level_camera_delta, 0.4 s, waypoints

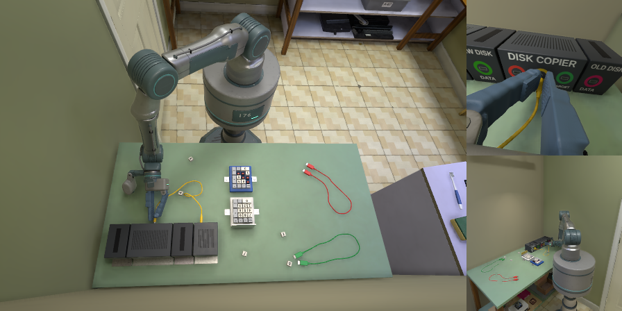R -249 984 192, 6 32 -95, -98 18 0, 8. Base. Camera 1039, 6 90 43, 100 -6 0

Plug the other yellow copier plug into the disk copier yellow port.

R500500493500500500493 B500500500
